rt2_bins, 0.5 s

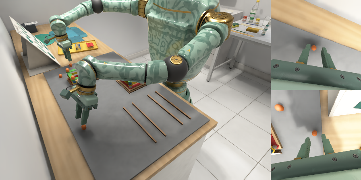R 579 -400 70, -1 -1 -100, 13 -99 1, 33. L 697 136 68, 37 4 -93, 13 -99 1, 33. Base. Camera 760 611 550, -44 -64 -63, -82 58 -2

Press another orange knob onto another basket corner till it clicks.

0 130 130 120 128 128 128 179 127 130 116 128 128 128 179 128 128 128
